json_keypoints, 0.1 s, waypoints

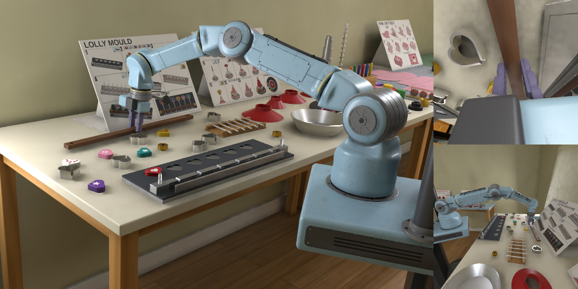R 726 -222 808, 4 8 -100, 89 -46 0, 23. Base. Camera 145 1149 1303, 22 -91 -34, -96 -26 7
{"arm": {"points": [720.7, -230.8, 927.7, 706.5, -211.9, 808.1, 744.6, -231.6, 808.2]}, "base": [0.0, 0.0, 0.000]}

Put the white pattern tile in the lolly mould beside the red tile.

{"arm": {"points": [720.1, -230.1, 922.6, 716.6, -217.1, 802.9, 734.4, -226.2, 803.1]}, "base": [-0.1, -0.2, 0.000]}
